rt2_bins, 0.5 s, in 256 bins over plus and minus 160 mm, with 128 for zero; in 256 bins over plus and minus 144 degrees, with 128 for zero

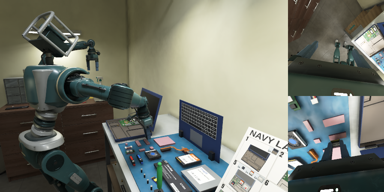R 340 -442 53, 15 -10 -98, 51 86 -1, 23. L 472 249 406, 0 0 -100, 0 -100 0, 110. Base. Camera -380 -999 490, 76 62 -21, 63 -78 -1

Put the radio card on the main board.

0 193 216 129 128 128 128 233 128 128 128 128 128 128 0 128 128 128
